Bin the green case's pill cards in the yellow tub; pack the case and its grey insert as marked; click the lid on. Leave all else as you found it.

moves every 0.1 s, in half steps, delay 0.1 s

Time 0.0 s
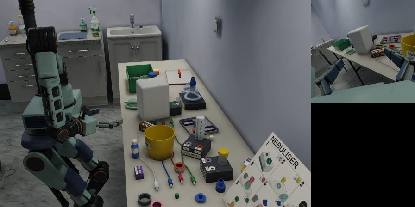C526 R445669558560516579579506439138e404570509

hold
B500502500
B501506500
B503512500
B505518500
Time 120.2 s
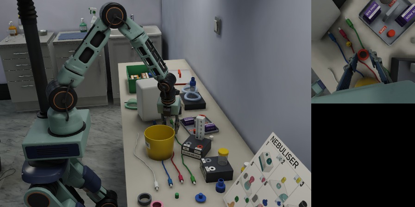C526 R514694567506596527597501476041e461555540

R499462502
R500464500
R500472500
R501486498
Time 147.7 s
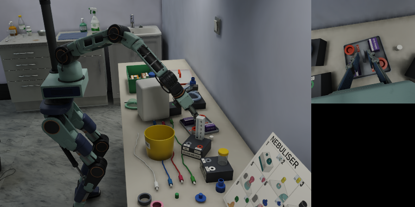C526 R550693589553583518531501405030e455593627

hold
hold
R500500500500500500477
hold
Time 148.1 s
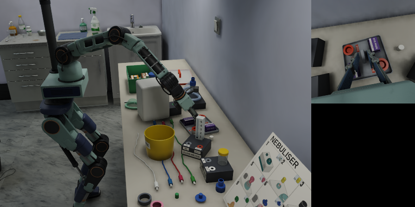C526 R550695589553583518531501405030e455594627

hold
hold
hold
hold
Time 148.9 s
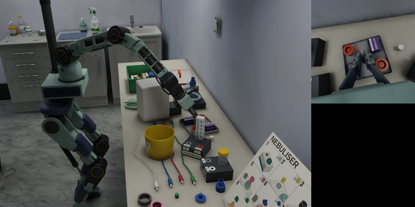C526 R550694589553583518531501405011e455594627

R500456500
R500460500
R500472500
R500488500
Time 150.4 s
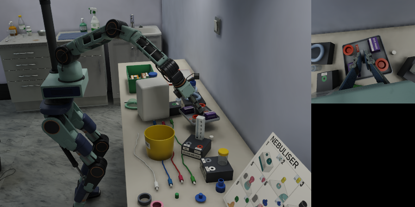C526 R550677589552583520535501406011e452586628

R499394502500482500500
R497390500500482500500
R497392503501482498500
R491396514501480498500
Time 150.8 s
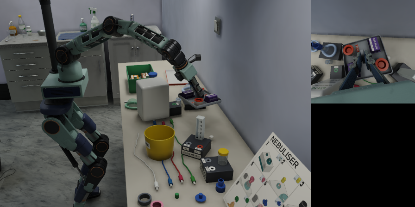C526 R550653589549583527547501412011e449583627

R485404527500480500500
R475422552500478500500
R464448574500478500500
R455474590501480498500
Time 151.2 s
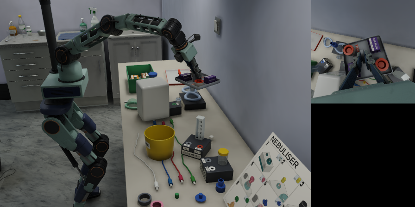C526 R547633595544583534560501420011e447579626

R450492597500480500500
R450502597500482503500
R452502598500482503500
R452502598502482501500e465452554
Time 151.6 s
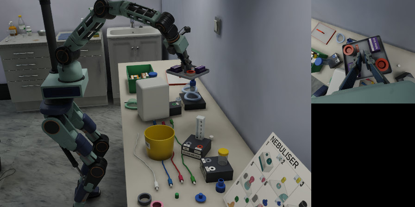C526 R537630616540583540571500430011e438562639

R450502597502482501500
R450502597499482502500
R450502597499480502500
R452500598502480501500
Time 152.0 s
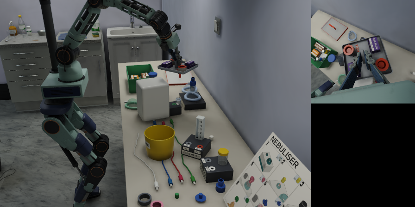C526 R526631638534583545580500440011e429552650

R453502596502482501500
R450502597502482501500
R450502597500482500500
R450502597500482500500
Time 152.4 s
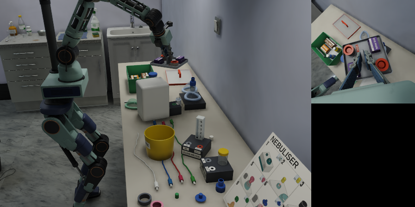C526 R515631659527583549587500451011e420545657

R450500597502482501500
R452500598502482501500
R452502598499482502500
R452502598500482500500
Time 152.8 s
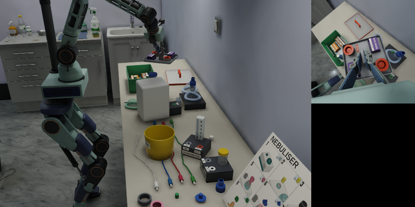C526 R504632681520583553593500464011e411541662

R450502597502482501500
R451504595502482501500
R453508596500482500500
R451516595500482500500
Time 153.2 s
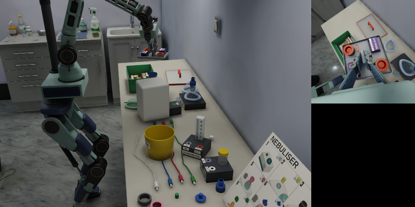C526 R492633705512583555598501478011e404539666

R453528594502482501500
R456544586502482501500
R459556583502480501500
R461562577501482498500
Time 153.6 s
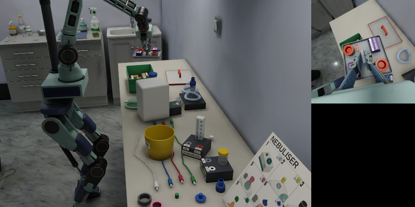C526 R483639722504583556600501490011e404539669

R462570573500482500500
R465570570500484500500
R467566567500484500500
R470558558501486498500
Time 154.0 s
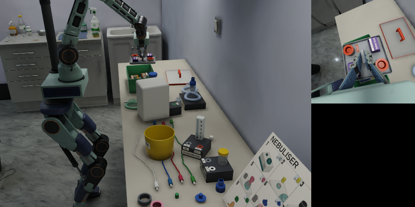C526 R475654739497583556600501504011e412543675

R477546546501490498500
R484534528500492500500
R491524516
R496512507
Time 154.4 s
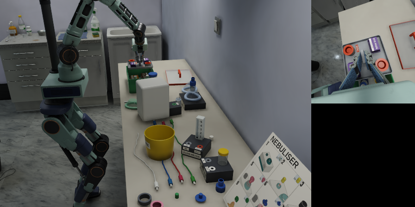C526 R470665749492583555599501513011e418547681

R499502502
hold
hold
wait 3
R500506497502498501500
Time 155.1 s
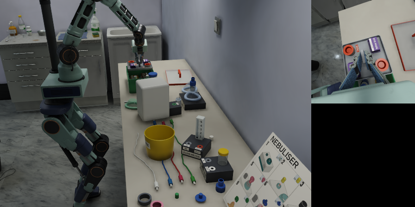C526 R469667750492583555599501513011e419548681

R501512496
R501510496
R500502497
hold
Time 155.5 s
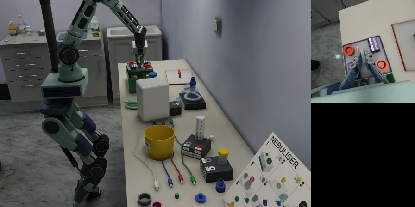C526 R469669750491582556599501514011e421549681

hold
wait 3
R500500500
R499504502498502499500
R499512502
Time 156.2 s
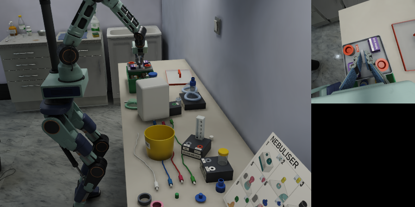C526 R469669749491583556599501514011e421548681

R500516500
R502522501
R502528501
R500532503
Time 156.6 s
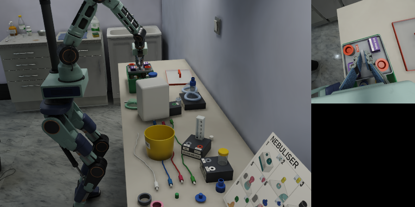C526 R469672750492583555599501513011e423550682

R499530504
R500528503
R500526500
R500520500
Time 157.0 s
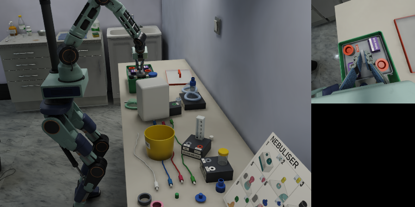C526 R469679751492583555599501513011e427553683

R500512500
hold
hold
R500500500
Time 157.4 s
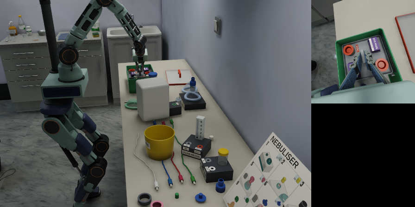C526 R469682751492583555599501513011e429555684

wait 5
R500500500500500500517
R500498500
R500486500
R500470500
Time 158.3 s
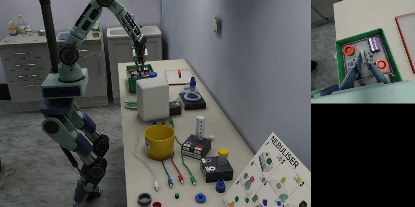C526 R469682751492583555599501513019e430555684

R500454500
R500444500
R498446499
R497454500
